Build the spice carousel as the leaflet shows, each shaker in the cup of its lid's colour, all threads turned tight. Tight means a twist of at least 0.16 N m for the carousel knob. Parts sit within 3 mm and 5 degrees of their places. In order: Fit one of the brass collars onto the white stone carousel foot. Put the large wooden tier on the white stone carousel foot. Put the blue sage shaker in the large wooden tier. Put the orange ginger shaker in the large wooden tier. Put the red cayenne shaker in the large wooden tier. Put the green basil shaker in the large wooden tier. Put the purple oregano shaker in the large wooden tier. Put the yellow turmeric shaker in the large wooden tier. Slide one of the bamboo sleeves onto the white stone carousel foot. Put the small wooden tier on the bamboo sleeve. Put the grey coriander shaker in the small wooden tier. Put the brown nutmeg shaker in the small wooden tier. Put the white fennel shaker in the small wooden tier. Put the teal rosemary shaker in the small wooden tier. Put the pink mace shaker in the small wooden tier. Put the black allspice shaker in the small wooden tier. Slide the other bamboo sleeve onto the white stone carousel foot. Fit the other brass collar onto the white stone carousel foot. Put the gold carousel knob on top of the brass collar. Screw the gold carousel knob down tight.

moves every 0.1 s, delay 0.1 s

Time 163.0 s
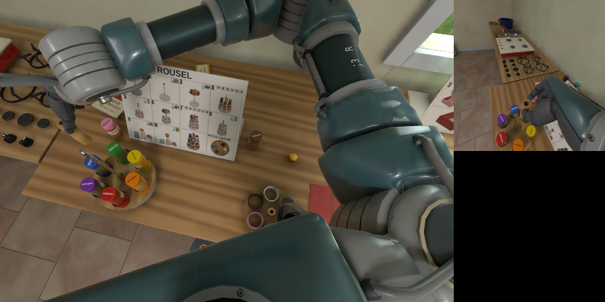C566 R418590306462588472440500580009t515531624i515565625m507545563r490543556l478542551e528548335 E483566

R484508486
R490509492
R497510496
R500509499
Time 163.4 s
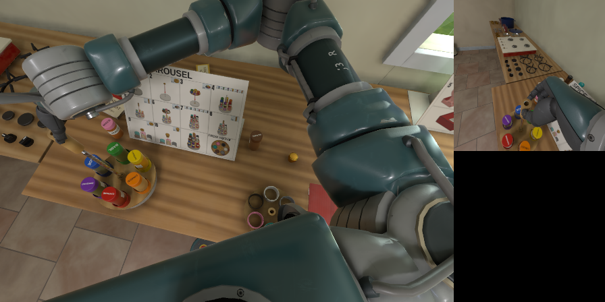C566 R414593302463588472440500580009t515531624i515565625m507545563r490543556l478542551e521550334 E483566

R500508499
R500509499
R500511498
R500512498
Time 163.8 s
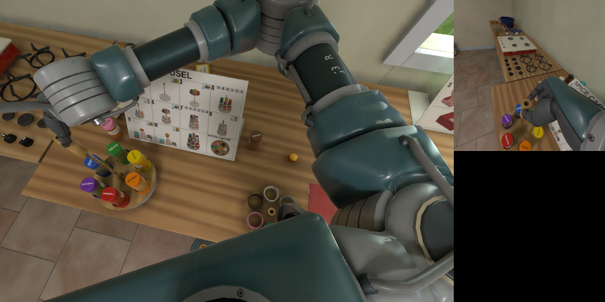C566 R414597302462588472440500580009t515531624i515565625m507545563r490543556l478542551e521553334 E483566

R500512498
R500516499
R500526499
R500537499
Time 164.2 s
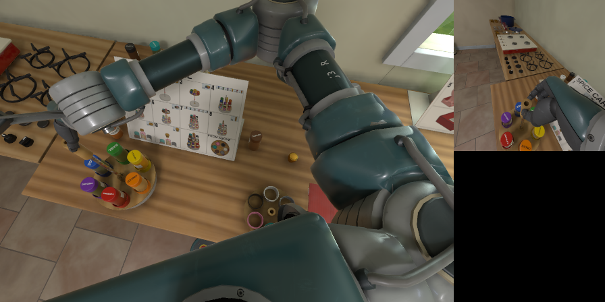C566 R414604302462588472440500580009t515531624i515565625m507545563r490543556l478542551e521556334 E483566

R500544499
R500548498
R500549498
R500549499
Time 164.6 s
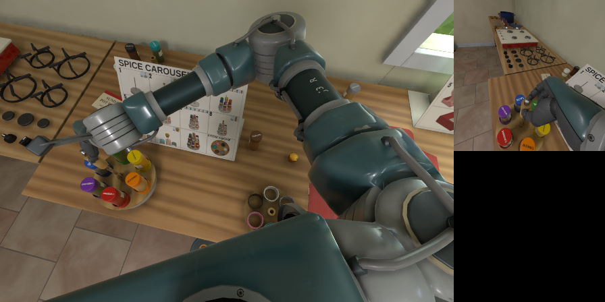C566 R414623301463588472440500580009t515531624i515565625m507545563r490543556l478542551e522568332 E483566

R500546499
R500542499
R500531499
R500519499
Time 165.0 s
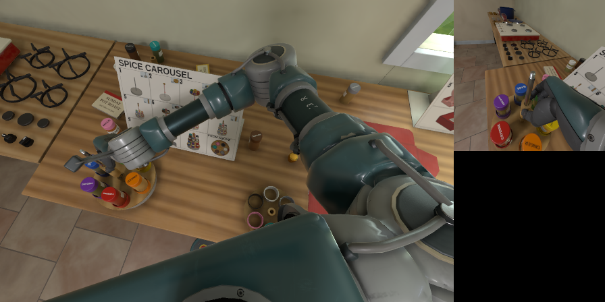C566 R414641302462588472440500580009t515531624i515565625m507545563r490543556l478542551e522580328 E483566

R500511499
R500508499
R500505499
hold
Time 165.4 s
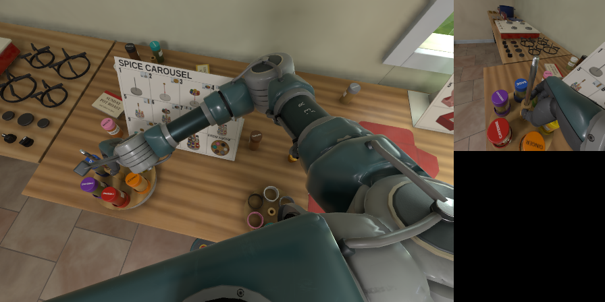C566 R414646302462588472440500580009t515531624i515565625m507545563r490543556l478542551e522584326 E483566

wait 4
R501500499
hold
hold
Rt502510497i502489497
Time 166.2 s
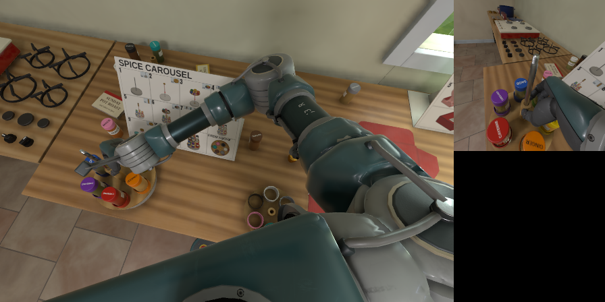C566 R414646302462588472440500580009t516531624i515565625m507545563r490543556l478542551e522584326 E483566

Rt500504499i500496499
Rt500499500i500501500
R500499499t499499500i500501500
Rt499498500i500502500
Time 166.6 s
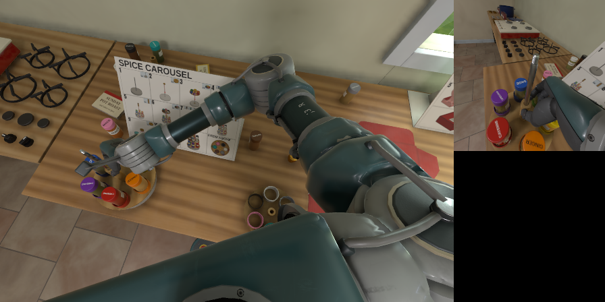C566 R414646302462588472440500580011t516530624i515567625m507545563r490543556l478542551e522584326 E483566

R500498499t500498500i500502500
R500492499t500493500i500505500m500499502r500499501l500499501
R500487499t500493500i500505500m500499505r500499502
R499487499t499494500i500503500m500498507r500498506l500499504
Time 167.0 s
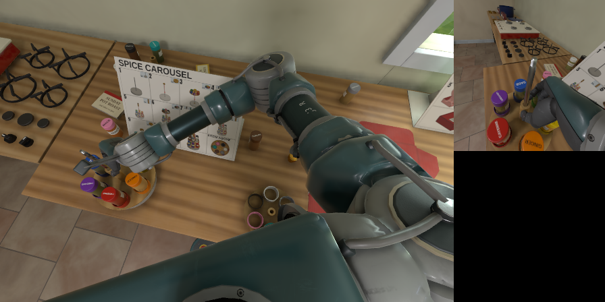C566 R414644302462588472440500580017t516525624i515571625m507545564r490542556l478541551e522584327 E483566

R501490500t499498500i500500501m499499507r500499504
R509487505i500499500m499500506r500499507l501499506
R520484509500501500500
R530486508r500499504l501499504e528485509
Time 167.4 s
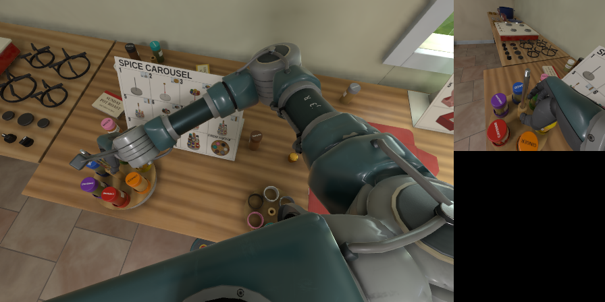C566 R417639304462588472440500580021t515522624i515572626m506543572r490541563l478540557e524580329 E483566

R536489501500501500500m500500501
R543491494500502499500m500500501
R549492489500503499500
R552492487501503499500
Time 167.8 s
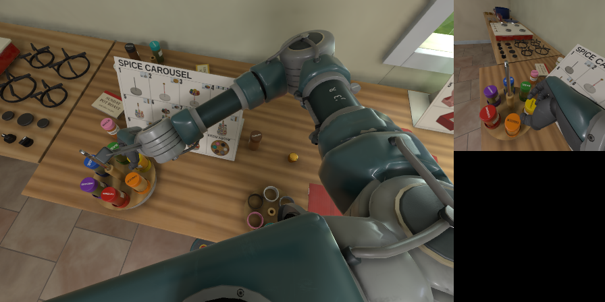C566 R433634304462588473442500582021t515522624i515572625m506543574r490540566l479539559e538576331 E483566

R550491486501503499500
R542492488
R532495490500501499500e541518483
R521497494e535529478
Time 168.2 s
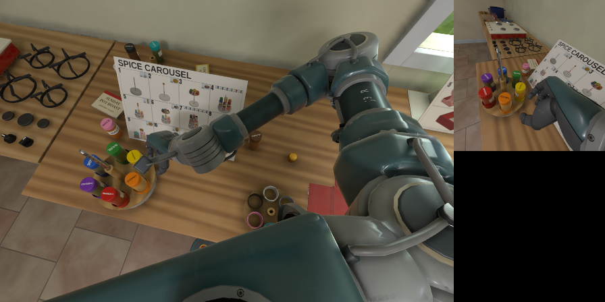C566 R453630299461589475445499584021t515522624i515572625m506543574r490540566l479539559e556575329 E483566

R513499496500501500500e524524481
R505499498e512511490
Re504504496
hold
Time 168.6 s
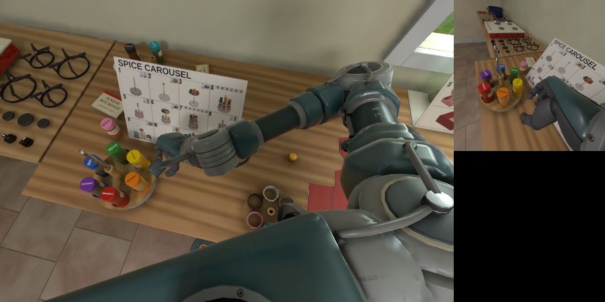C566 R458629298461589476446500584021t515522624i515572625m506543574r490540566l479539559e566584322 E483566

hold
B499499500
B491497500
B476492501
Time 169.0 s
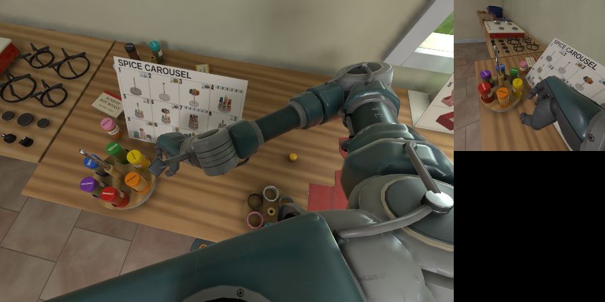C566 R458629298461589475446500584021t515522624i515572625m506543574r490540566l479539559e566584322 E483566

B462488501
B455485502
B458487501
B470490501
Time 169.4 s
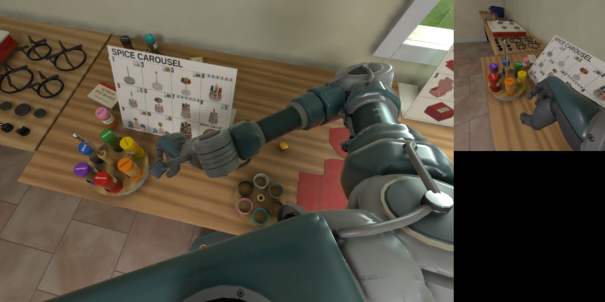C566 R458629298461589476446499584021t515522624i515572625m506543574r490540566l479539559e565584324 E483566

B487496500
hold
hold
hold
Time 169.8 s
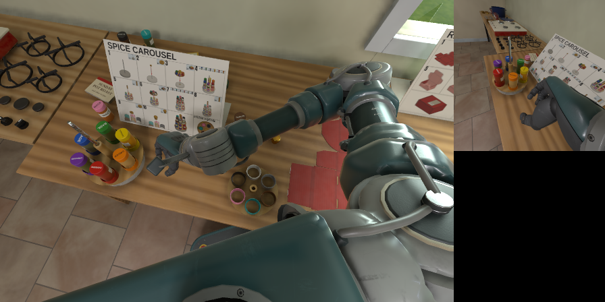C566 R457630299461589476446500584021t515522624i515572625m506543574r490540566l479539559e566584323 E483566

hold
hold
hold
hold
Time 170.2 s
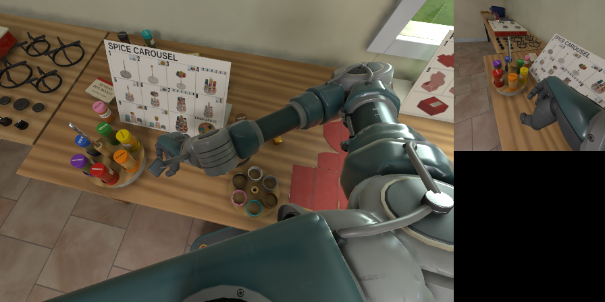C566 R458629298461589476446500584021t515522624i515572625m506543574r490540566l479539559e566584322 E483566

hold
hold
hold
R506501499e512509490
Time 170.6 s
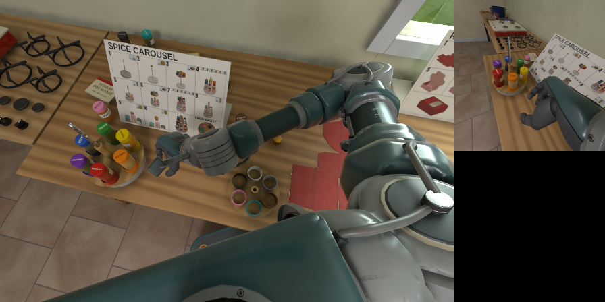C566 R458629298461589475446500584021t515522624i515572625m506543574r490540566l479539559e566584322 E483566

R511502499e521516482
R513505499e526532467
R512509499e526544453
R512513499e524545446
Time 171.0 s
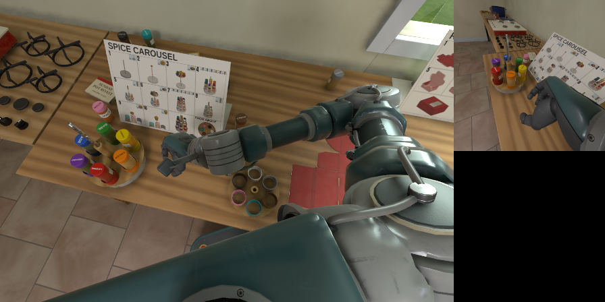C566 R462631298461589475446500584021t515522624i515572625m506543574r490540566l479539559e573592315 E483566

R512514500500501500500e519536448
R512514500e516526455
R517516499e519520452
R527520498500501500500e527512445
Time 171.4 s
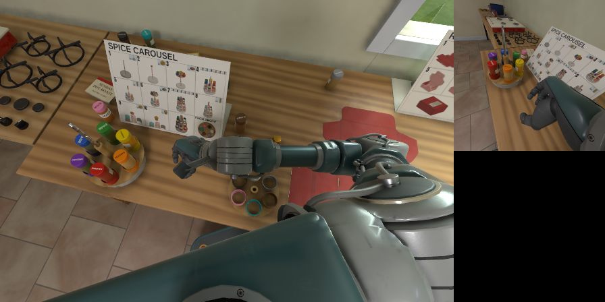C566 R467637299461589475446500584021t515522624i515572625m506543574r490540566l479539559e581608294 E483566

R536524496e534500445
R543524494501502499500e538488448
R546523493501503499500e537480449
R547521491501504498500e534476448
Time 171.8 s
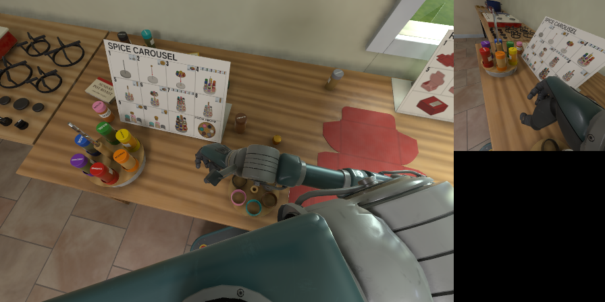C566 R483646298461589476448500586021t515522624i515572625m506543574r490540566l479539559e594609272 E483566

R548520489501504497500e530473450
R548520489501503498500e528468456
R547521490501503498500e524465464
R547522492501503499500e520465469
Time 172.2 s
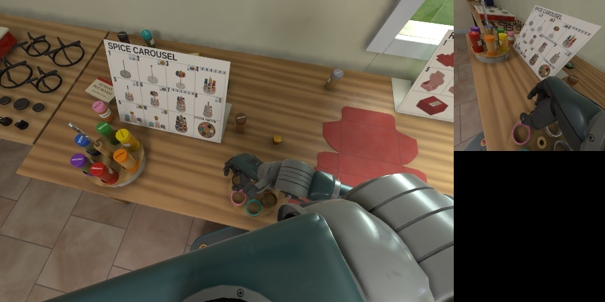C566 R504654295461590479453500588021t515522624i515572625m506543574r490540566l479539559e607597252 E483566

R545523494500502500500e514470473
R536523496e508481480
R524521498500501500500
R511517499500501500500
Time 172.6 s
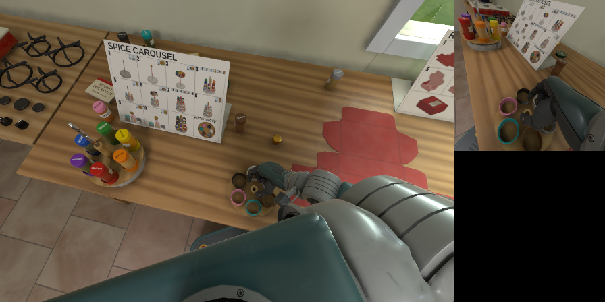C566 R521664293461590481455500589021t515522624i515572625m506543574r490540566l479539559e613586241 E483566

R503512499
R500506500
hold
R499500500
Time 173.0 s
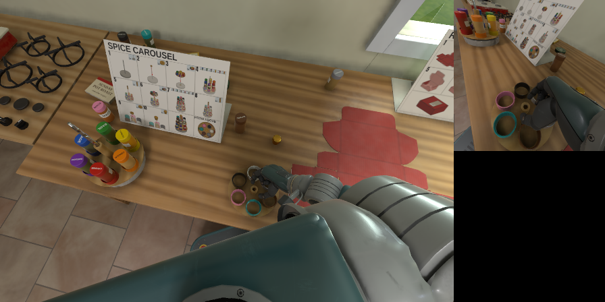C566 R523668293461590481455500590021t515522624i515572625m506543574r490540566l479539559e613586240 E483566

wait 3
R498500500
hold
R498500500
hold
hold
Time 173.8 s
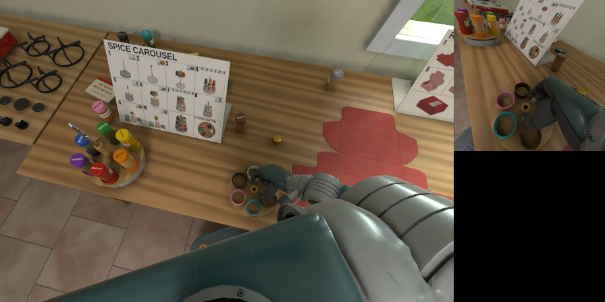C566 R523668293461590481456500590021t515522624i515572625m506543574r490540566l479539559e612586240 E483566

R499501501
R498506502
R497511504t500503500i500498500
R497514503t500505500i500496500
R498513502i500496500
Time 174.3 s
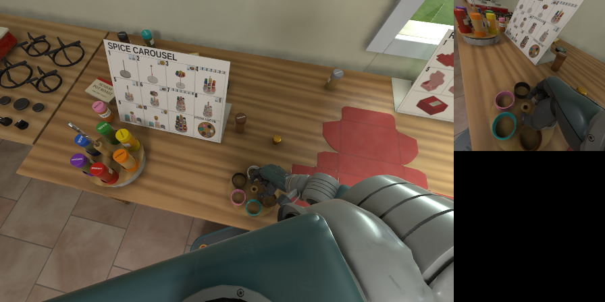C566 R522670294461590481455500590020t515522624i515572625m506543574r490540566l479539559e612588241 E483566

R499511500t500504500i500495500
R499508499t500504500i500495500
R499504500t500499500i500495500
Ri500495500
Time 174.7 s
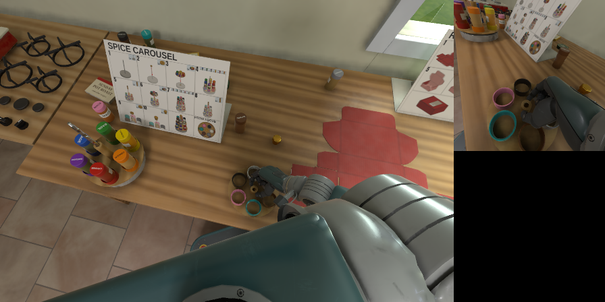C566 R522675294461590481455500590012t515527624i515566625m506543574r490540566l479539559e610591242 E483566

Rt500504499i500497499
Rt501511498i501492498m500500498r500501498l500500498
Rm500500497r500500497
R499500499i501492498m500500497r500500497l501500497
Rt501510498i501490497m500500497r500500497
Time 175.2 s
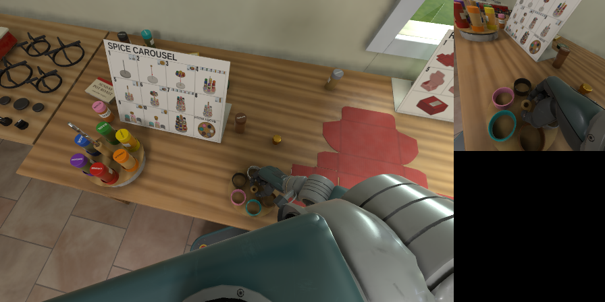C566 R522675294461590481455500590010t515528624i516564625m506544572r490540564l479539558e610591242 E483566

Rm500500497r500500497l501501497
R499499500t501511498m500500497r500500497
R499496500t501511497i502489497m500500497r500500497l500500498
R499492500m500500497r500501497l500500498
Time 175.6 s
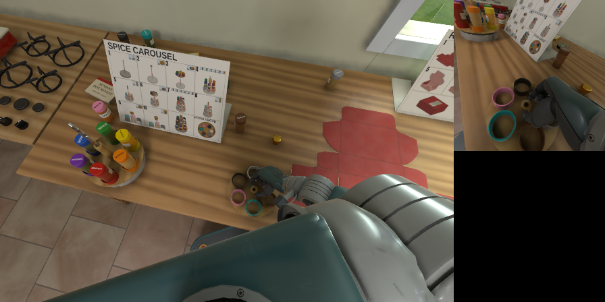C566 R522675294461590481455500590010t515529625i515563625m506544569r490540560l479540555e610591242 E483566

R499491500m500500497l500500498
R498490500
R494483502t501512497i501488496m500501497r499501498l500501499
R487474506t502514496i502486495
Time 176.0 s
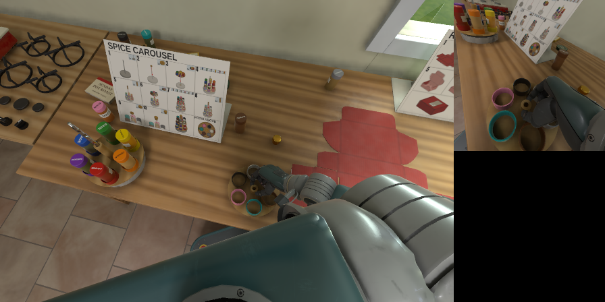C566 R522672294461590481455500590010t515529624i516563625m506544565r491541558l479540552e611589242 E483566

R474469512500499500500t502515496i503485495r499501499l500501499
R462468518500498500500t502517495i503484495r500502499l500501499
R456469521500498500500
R455470522500498500500
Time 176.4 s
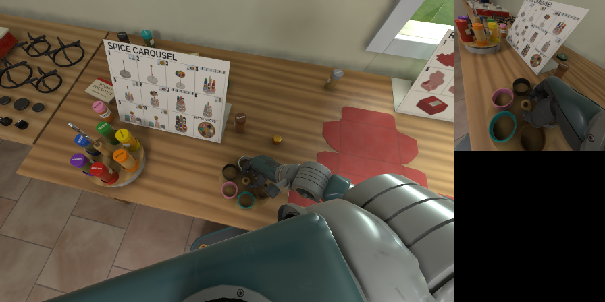C566 R512660299461590480454500589010t515529624i516563625m506545563r490542556l478541551e609594245 E483566

R454471522500498500500
R454471521500497500500
R455470521
R455469522500498501500e456530537
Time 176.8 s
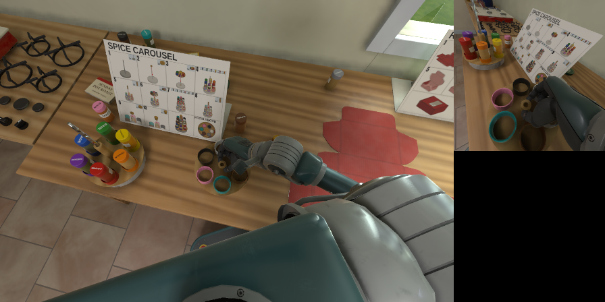C566 R493648308462590479451500587010t515529624i516563625m506545563r490543556l478542551e596610257 E483566

R455470521500498501500e452525539
R455470521500498500500e450519541
R455470521500498500500e449513542
R454470521500497500500e448507542
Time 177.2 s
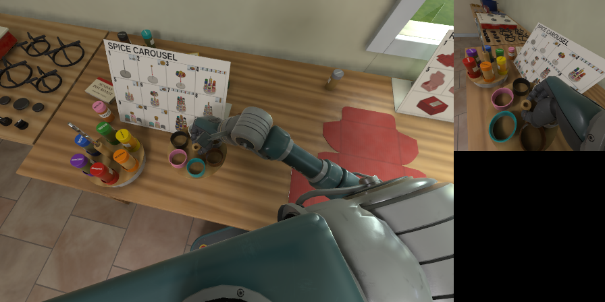C566 R475636317463590477448500586010t515529624i516563625m506545563r490543556l478542551e576621274 E483566

R455470521e448501540
R455469521500498501500e449496538
R455470520500498501500e450491536
R456470520500498500500e451487534
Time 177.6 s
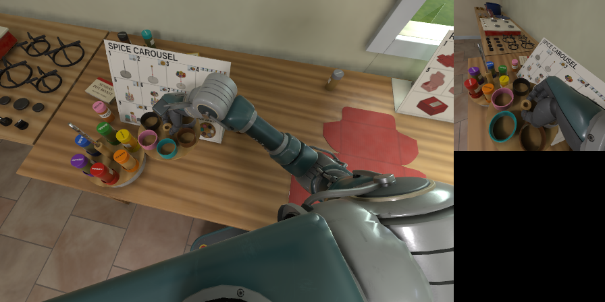C566 R456624326464590476445500584010t514529624i516563625m506545563r490543556l478542551e554622291 E483566

R456469520501498500500e457478537
R456468520501498501500e468465544
R457466520500498501500e475454548
R459467519500498501500e477450544
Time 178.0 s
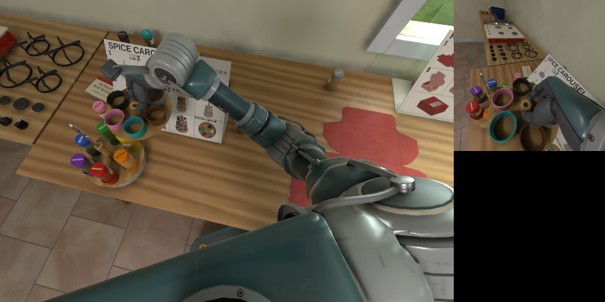C566 R437611335464590475442500582010t514529624i516563625m506545563r490543556l478542551e536613307 E483566

R463472516501498501500t504517495e480454535
R470481513e485461525
R481493508e493475515
R491502503e499489506
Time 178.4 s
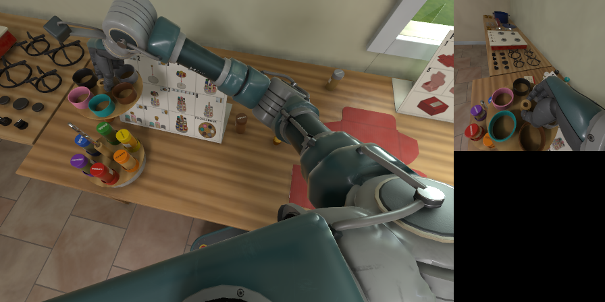C566 R422600342465590474440500580010t516529624i516563625m506545563r490543556l478542551e528593322 E483566

R498504501500500500500
R500501499
hold
hold
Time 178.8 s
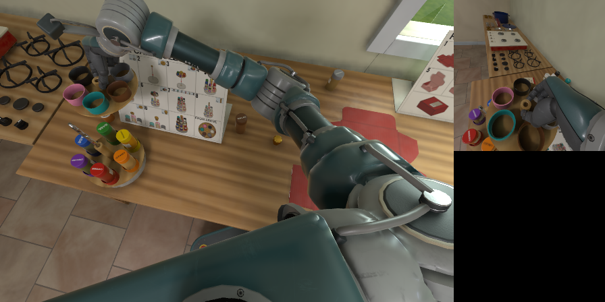C566 R419601344465590474440500580010t516529624i516563625m506545563r490543556l478542551e527591324 E483566

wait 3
R500499498
hold
hold
R499499498t501517495
hold
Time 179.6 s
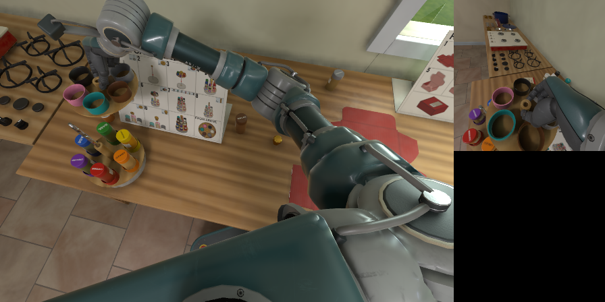C566 R420601344465590474440500580010t516529624i516563625m506545563r490543556l478542551e527591324 E483566

R494499492e498496502
R486500482e494491504
R478501473e487491503
R473502467e482489503
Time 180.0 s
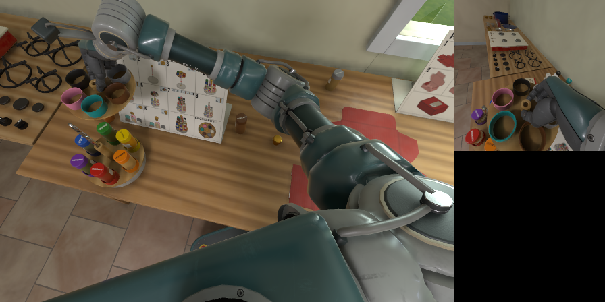C566 R417601340465590474440500580010t515529624i516563625m506545563r490543556l478542551e526589324 E483566

R471502464e478491500
R471502464
R475502469
R482503477e485493499
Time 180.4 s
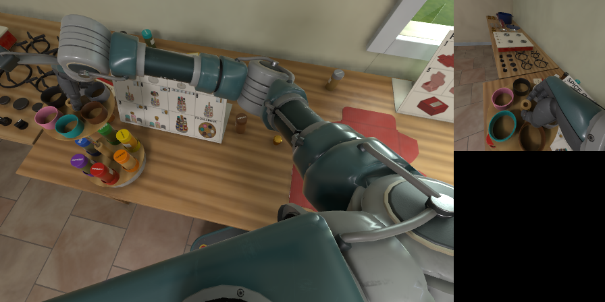C566 R406602326465590474440500580010t515529624i516563625m506545563r490543556l478542551e517586324 E483566

R490505486e494491502
R497507494e499497501
R500509498
R501509499
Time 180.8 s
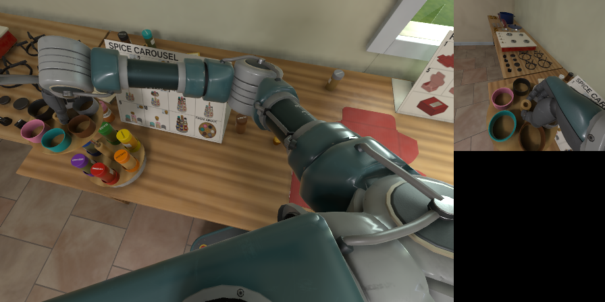C566 R401604320465590474440500580010t515529624i516563625m506545563r490543556l478542551e513584324 E483566

R500509499
R500510499
R500511499
R500511499
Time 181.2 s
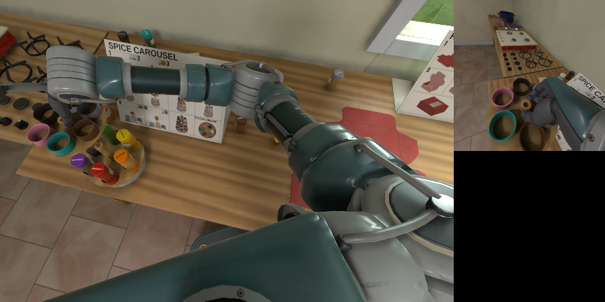C566 R401609320465590474440500580010t515529624i516563625m506545563r490543556l478542551e513586323 E483566

R500512499
R501513499
R501519499
R500530499
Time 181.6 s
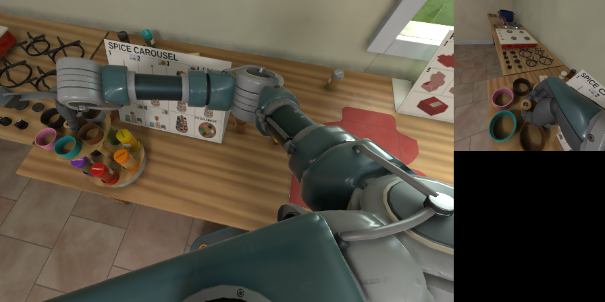C566 R401614320465590474440500580010t515529624i516563625m506545563r490543556l478542551e514588322 E483566

R500539499
R500543499e504520488
R500536498e503518489
R500524498
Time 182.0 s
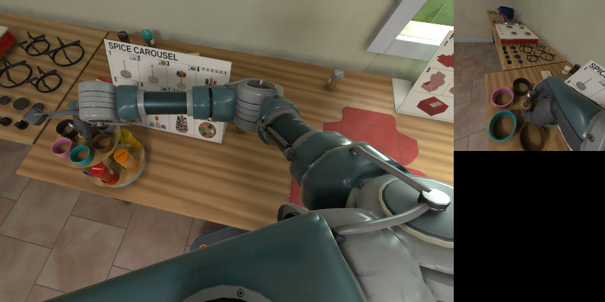C566 R401629320465590474440500580009t515530624i516563625m506545563r490543556l478542551e516595319 E483566

R500515499
R500510499
R500506499
hold
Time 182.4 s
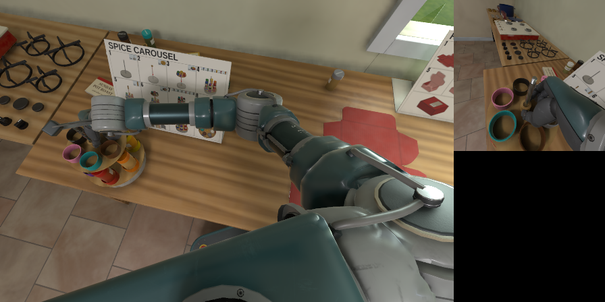C566 R401637320465590474440500580009t515530624i516563625m506545563r490543556l478542551e516598316 E483566

hold
hold
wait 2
R501499499
hold
